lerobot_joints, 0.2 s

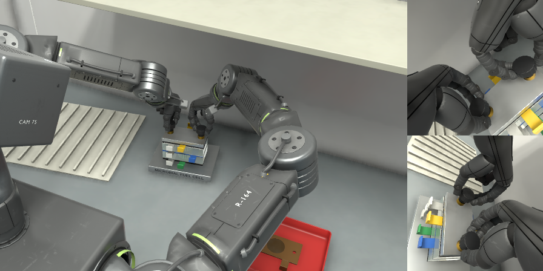R joints 100 22 -104 64 122 -54 -35, 630 -45 923, -1 -2 -100, 38 93 -2, 21, tips 12 22 105, 20 56 105, 5 55 105, -8 34 54, -18 32 49. L joints 113 16 -119 86 77 -61 82, 615 37 923, -1 1 -100, -99 -11 1, 24, tips 13 -19 104, 20 -55 106, 6 -57 105, -8 -34 55, -18 -33 50. Torso joints 617. Base. Camera -169 -349 1575, 74 27 -62, 38 -92 4
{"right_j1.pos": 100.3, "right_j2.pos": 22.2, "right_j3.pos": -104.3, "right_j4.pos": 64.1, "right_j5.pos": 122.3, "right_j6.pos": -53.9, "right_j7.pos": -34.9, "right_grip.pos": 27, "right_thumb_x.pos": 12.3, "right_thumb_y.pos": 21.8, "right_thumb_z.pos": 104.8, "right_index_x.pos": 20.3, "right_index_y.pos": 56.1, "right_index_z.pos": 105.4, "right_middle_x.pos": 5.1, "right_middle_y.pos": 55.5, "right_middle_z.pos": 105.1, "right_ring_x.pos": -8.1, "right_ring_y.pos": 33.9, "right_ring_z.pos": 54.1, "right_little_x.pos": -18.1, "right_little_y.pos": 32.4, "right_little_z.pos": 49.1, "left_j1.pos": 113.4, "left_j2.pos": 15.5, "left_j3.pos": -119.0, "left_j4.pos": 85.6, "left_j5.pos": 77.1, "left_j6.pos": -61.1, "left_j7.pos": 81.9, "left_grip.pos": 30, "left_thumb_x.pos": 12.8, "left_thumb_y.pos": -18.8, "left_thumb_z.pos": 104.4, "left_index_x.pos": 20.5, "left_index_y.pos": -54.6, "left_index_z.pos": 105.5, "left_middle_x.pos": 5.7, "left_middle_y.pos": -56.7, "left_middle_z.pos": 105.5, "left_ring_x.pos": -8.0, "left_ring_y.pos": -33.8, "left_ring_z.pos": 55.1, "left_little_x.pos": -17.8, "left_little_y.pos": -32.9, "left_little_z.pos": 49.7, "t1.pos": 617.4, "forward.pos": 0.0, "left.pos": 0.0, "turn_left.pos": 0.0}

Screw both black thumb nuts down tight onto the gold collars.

{"right_j1.pos": 113.5, "right_j2.pos": 21.5, "right_j3.pos": -123.2, "right_j4.pos": 80.0, "right_j5.pos": 105.0, "right_j6.pos": -36.3, "right_j7.pos": 18.7, "right_grip.pos": 7, "right_thumb_x.pos": 14.1, "right_thumb_y.pos": 38.4, "right_thumb_z.pos": 99.9, "right_index_x.pos": 19.4, "right_index_y.pos": 47.7, "right_index_z.pos": 103.4, "right_middle_x.pos": 4.6, "right_middle_y.pos": 48.2, "right_middle_z.pos": 102.6, "right_ring_x.pos": -8.1, "right_ring_y.pos": 33.9, "right_ring_z.pos": 52.1, "right_little_x.pos": -17.2, "right_little_y.pos": 33.3, "right_little_z.pos": 47.4, "left_j1.pos": 108.9, "left_j2.pos": 24.6, "left_j3.pos": -113.3, "left_j4.pos": 86.4, "left_j5.pos": 84.0, "left_j6.pos": -46.4, "left_j7.pos": 42.4, "left_grip.pos": 9, "left_thumb_x.pos": 13.7, "left_thumb_y.pos": -31.8, "left_thumb_z.pos": 101.4, "left_index_x.pos": 19.4, "left_index_y.pos": -49.6, "left_index_z.pos": 103.5, "left_middle_x.pos": 4.7, "left_middle_y.pos": -49.7, "left_middle_z.pos": 102.5, "left_ring_x.pos": -8.0, "left_ring_y.pos": -33.8, "left_ring_z.pos": 53.1, "left_little_x.pos": -17.8, "left_little_y.pos": -32.9, "left_little_z.pos": 47.7, "t1.pos": 617.4, "forward.pos": -0.1, "left.pos": -0.1, "turn_left.pos": 0.0}
